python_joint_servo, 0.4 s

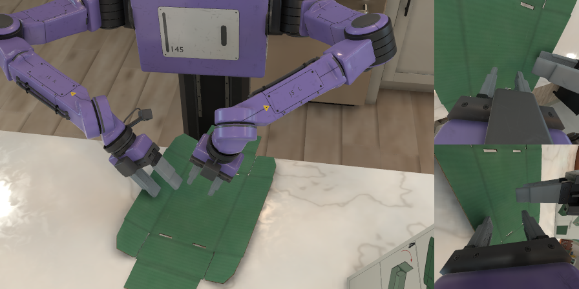R joints 103 43 76 104 100 52 -129, 526 -26 55, 15 63 -76, 18 74 65, 63. L joints 113 33 65 94 -32 -76 56, 504 54 49, -9 -35 -93, -23 -90 37, 41. Torso joints 712. Base. Camera 1260 197 928, -70 -10 -71, -12 99 -2
right.servo_j([1.790, 0.757, 1.318, 1.812, 1.745, 0.906, -2.247])
right.gripper.move(0.063)
left.servo_j([1.980, 0.578, 1.142, 1.647, -0.553, -1.332, 0.985])
left.gripper.move(0.041)
torso.move(0.712)
base.move(0.000, 0.000, 0.000)

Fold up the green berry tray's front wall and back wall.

right.servo_j([1.986, 0.623, 1.202, 1.731, 1.661, 1.262, -2.280])
right.gripper.move(0.086)
left.servo_j([2.062, 0.632, 1.064, 1.645, -0.599, -1.487, 1.029])
left.gripper.move(0.087)
